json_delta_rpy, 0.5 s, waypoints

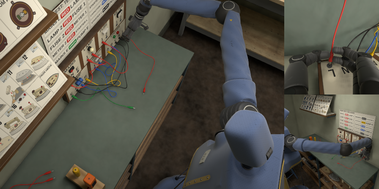R 790 -731 102, 27 27 -92, 7 95 30, 4, tips 0 -15 159, 15 11 160, -15 13 160. Base. Camera 353 367 1489, 12 -47 -87, -92 -37 7

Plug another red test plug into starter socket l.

{"arm": {"position": {"x": 10.1, "y": -0.8, "z": -1.7}, "rotation": {"roll": -0.2, "pitch": -0.1, "yaw": 0.1}, "grip": 0.00, "thumb": {"thumb_x": 0.0, "thumb_y": 2.0, "thumb_z": -1.5}, "index": {"index_x": 0.0, "index_y": -2.0, "index_z": -1.0}, "middle": {"middle_x": 0.0, "middle_y": -1.9, "middle_z": -1.0}}, "base": {"forward": 0.0, "left": 0.1, "turn_left": 0.0}}
